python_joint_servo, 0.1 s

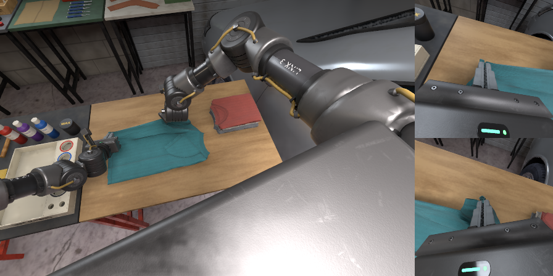R joints 82 8 -126 83 -41 -47 -38, 647 -104 117, 69 -3 -72, 23 -94 26, 3. L joints 63 27 -123 79 18 -42 -82, 658 177 64, 82 -18 -54, -22 -98 0, 3. Torso joints 875. Base. Head -25 60. Camera 110 -28 754, 45 -21 -87, -42 -91 0
right.servo_j([1.423, 0.137, -2.200, 1.448, -0.715, -0.820, -0.670])
right.gripper.move(0.003)
left.servo_j([1.108, 0.467, -2.150, 1.383, 0.321, -0.735, -1.424])
left.gripper.move(0.003)
torso.move(0.875)
base.move(0.000, 0.000, 0.000)
head.move(-0.438, 1.047)

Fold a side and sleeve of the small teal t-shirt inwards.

right.servo_j([1.404, 0.158, -2.161, 1.391, -0.693, -0.758, -0.752])
right.gripper.move(0.000)
left.servo_j([1.114, 0.456, -2.116, 1.349, 0.227, -0.702, -1.379])
left.gripper.move(0.000)
